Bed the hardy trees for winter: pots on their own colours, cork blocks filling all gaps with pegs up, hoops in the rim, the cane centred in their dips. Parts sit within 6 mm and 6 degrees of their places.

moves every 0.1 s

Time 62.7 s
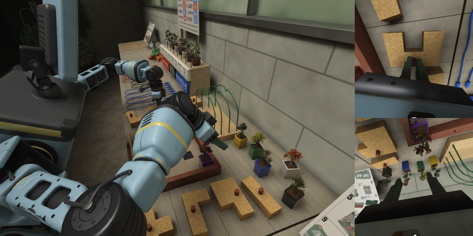C534 R533609372562576520471499596063e470575290 L464645486500600500506500600013e395586521

R549520493
R544529494e507513511
R537535495e507513512
R530535496
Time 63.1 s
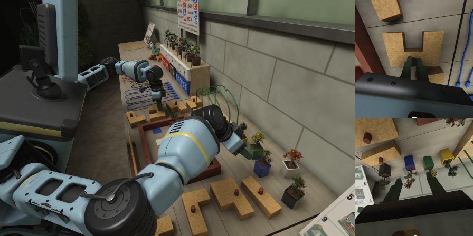C534 R550618369562576520471499596063e474581296 L464645486500600500506500600013e395586521

R520528497
R512517498
R505508500
hold
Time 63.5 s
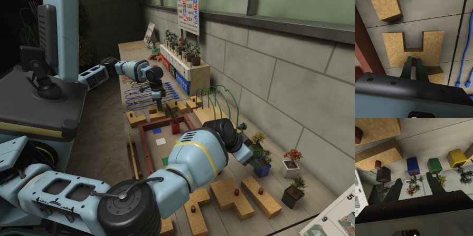C534 R558628368562576520471499596063e475585298 L464645486500600500506500600013e395586521

hold
R500501500
hold
hold
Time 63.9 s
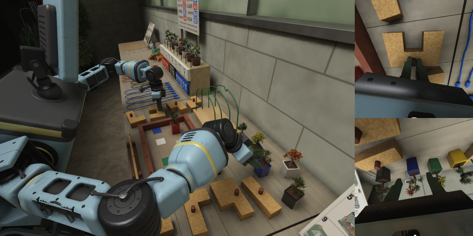C534 R558628368562576520471499596063e475585298 L464645486500600500506500600013e395586521

L500495500
L500488500500501500500
L500478496500505500500
L500471491500511500500
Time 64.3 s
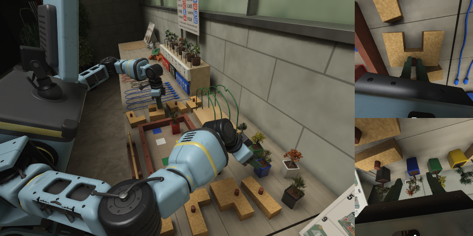C534 R559628368562576520471499596063e475585298 L464641486499600500507500600013e395585521

L500463485500519500500
L500458480500526500500e508481493
L500456477500529500500e510479491
L500456475500530500500e512480489
